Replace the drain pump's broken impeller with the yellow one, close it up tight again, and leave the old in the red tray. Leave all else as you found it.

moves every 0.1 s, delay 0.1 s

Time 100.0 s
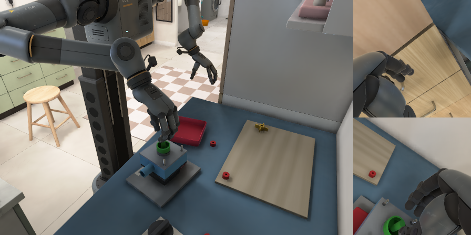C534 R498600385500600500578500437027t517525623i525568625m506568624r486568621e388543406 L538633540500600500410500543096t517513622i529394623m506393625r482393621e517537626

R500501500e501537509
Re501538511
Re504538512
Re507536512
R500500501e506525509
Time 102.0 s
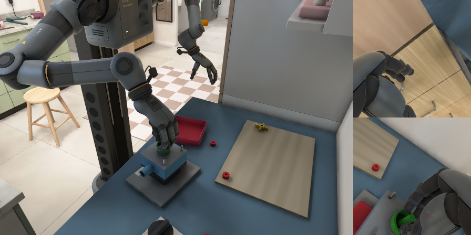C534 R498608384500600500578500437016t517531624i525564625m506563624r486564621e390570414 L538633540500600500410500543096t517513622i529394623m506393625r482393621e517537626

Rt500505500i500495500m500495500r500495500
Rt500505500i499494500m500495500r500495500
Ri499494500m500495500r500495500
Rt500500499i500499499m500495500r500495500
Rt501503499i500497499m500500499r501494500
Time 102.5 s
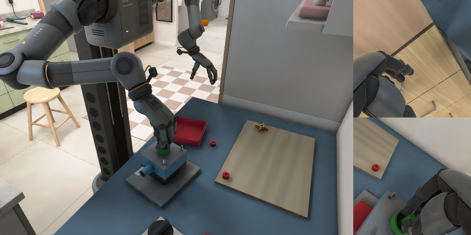C534 R498608384500600500578500437005t516536624i524557626m506556625r487556621e390570414 L538633540500600500410500543096t517513622i529394623m506393625r482393621e517537626

Rt501509497i500495498m500500499r500495500
Rt502513496i499493498m500500499
Rm500498499
R500498500t502510497i499492498m500497499r500499500
R500488500
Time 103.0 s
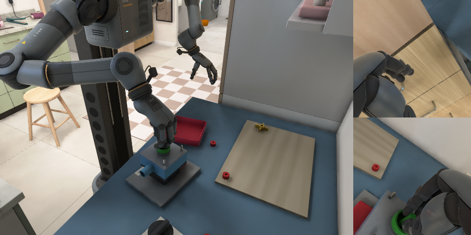C534 R498608384500600500578500437003t516538623i524557625m506557624r487551621e390570414 L538633540500600500410500543096t517513622i529394623m506393625r482393621e517537626

R501476501i499492497
R505473505t502511497
R511479510
R521494517
R529511524i499492497
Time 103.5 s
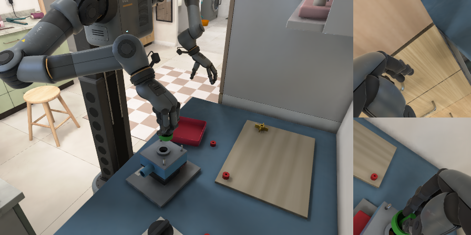C534 R501597387500600500578500437003t516538623i524557625m506557624r487550621e392568411 L538633540500600500410500543096t517513622i529394623m506393625r482393621e517537626

R533523527t502512496i499491497m500496498
R534529529t503513496
R532533528
R529536526
R522541521i499490496
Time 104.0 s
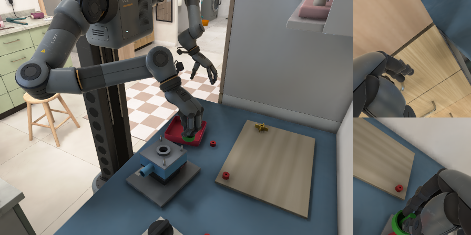C534 R518611402499600500578501437002t516538623i524557625m506556624r487550621e408575408 L538633540500600500410500543096t517513622i529394623m506393625r482393621e517537626

R516546515500500500500
R509544508
R503539504e502510509
R500527501e499505505
R499516500
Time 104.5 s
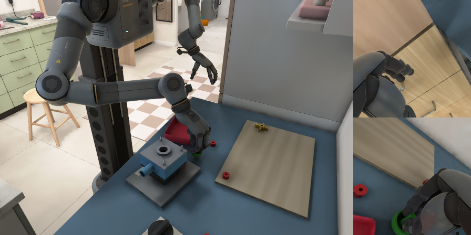C534 R524634408499600500578501437002t516538624i524557625m506556624r487550621e415584414 L538633540500600500410500543096t517513622i529394623m506393625r482393621e517536626

hold
R499502500
R500502500
hold
Rt502510497i499493498m500497499
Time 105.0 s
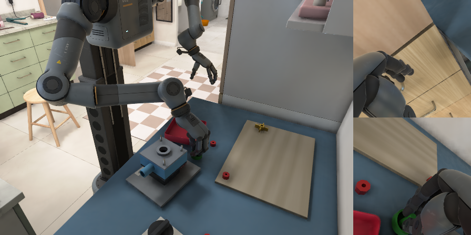C534 R524636408500600500578500437002t516538624i524556625m506556624r487550621e415585414 L538633540500600500410500543096t517513622i529394623m506393625r482393621e517537626

R499501500t501503499i500498499m500499499
Rt500499500i500501500m500501500r500501500
R500501499t500499500i500501500m500501500r500502500
Rt500498500i500502500m500502500r500503500
Rt500498500i500502500m500503500r500503500
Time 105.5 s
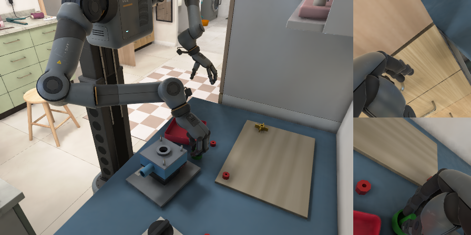C534 R525636408499600500578501437006t516535624i524558625m506558624r487552621e415585414 L538633540500600500410500543096t517513622i529394623m506393625r482393621e517537626

R499499500t500494500i501506500m500506500r499507500
R499494500t501492500i501508500m500509501r499509499
R500488500m500506501r499510500
R500486500m500503500r499509500
R500487500i500501500
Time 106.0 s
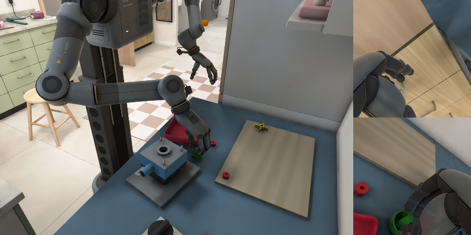C534 R524633408499600500578501437022t517527624i525566625m506566625r486563621e415585414 L538633540500600500410500543096t517513622i529394623m506393625r482393621e517537626

R500491499
hold
R500500500
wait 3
R500500501t500499500i500502500
Rt500491501i501511502m500493496r500495498
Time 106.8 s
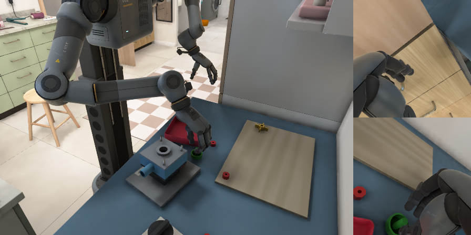C534 R524630408499600500578501437023t517527624i525567625m506566624r486567621e415584413 L538633540500600500410500543096t517513622i529394623m506393625r482393621e517537626

Rt500477502i502525502m500482478r501480485
Rt500467499i503532499m500480463r502474467
Rt500470497i502526497m500486463r501481456
Rm500496474r500493464
Rr500500480
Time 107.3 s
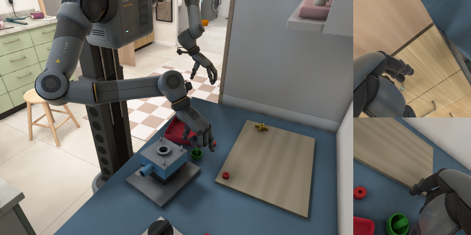C534 R524630408499600500578501437065t516492623i529603625m506544584r487539580e415584413 L538633540500600500410500543096t517513622i529394623m506393625r482393621e517537626

Rm500500495
Rm500500498
Rr500500499
hold
R500497500t500510502i499496501
R500491499t500516501i499490501
R498482498t500516497i499490500
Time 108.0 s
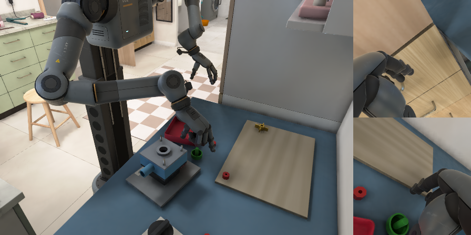C534 R524629408499600500578501437067t516490623i529602625m506544575r487540567e415584413 L538633540500600500410500543096t517513622i529394623m506393625r482393621e517537626

R495470496t500511493i499492499
R490463490t501511486i500493493e491483489
R481463483t500506491i499490487e483478488
R472468475t500504493i499490485
R467476470t500502496i500497493
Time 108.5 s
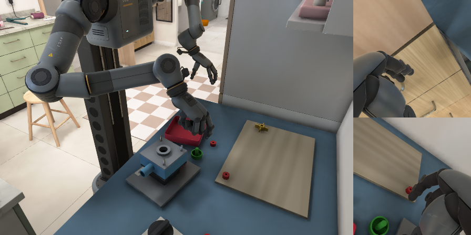C534 R518613402499600500578501437034t517513611i527582616m506544575r487540567e407575408 L538633541499600500410499543096t517513622i529394623m506393625r482393621e517537626

R464483468t500501499i500501501
R464489467t500505499i500497501m500500499r500500499
R468496471500500500500t500501500i500498499m500499500r500501500
R475507477t500504499i500495497m500500499r500500499
R484514485t501505499i500494498m500500497r500500497
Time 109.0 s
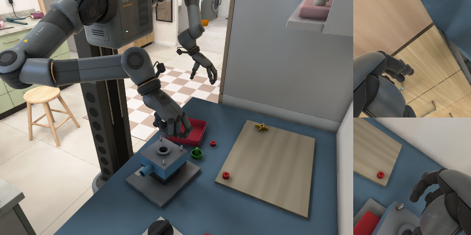C534 R501606387500600500578501437028t517516609i527578612m506544575r487540566e392567411 L538633540500600500410500543096t517513622i529394623m506393625r482393621e517536626

R493516493t501507499i500494498m500500497r500500497
R498512498t500496500i500503499m500500501r500500501
R500506500r500500503
hold
Rm500500501
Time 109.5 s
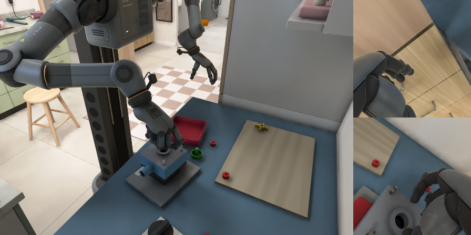C534 R497612383499600500578501437027t518517608i527576609m506544574r487540566e389567414 L538633540500600500410499543096t517513622i529394623m506393625r482393621e517536626

hold
R500504501
R500512501500500499500
R500517500
R499516500
